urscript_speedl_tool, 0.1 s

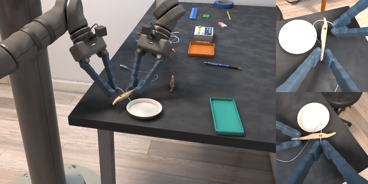R -74 446 819, 47 82 -34, -58 0 -82, 0. L -4 456 855, -40 78 -48, -77 0 64, 6. Camera 487, 0 48 88, 100 0 0

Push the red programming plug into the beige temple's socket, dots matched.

speedl(in_tool([0.001, -0.002, 0.006, -0.03, 0.08, 0.07]), a=5) # right
rq_move(255) # right
speedl(in_tool([0.000, 0.000, 0.000, 0.00, 0.00, 0.00]), a=5) # left
rq_move(255) # left
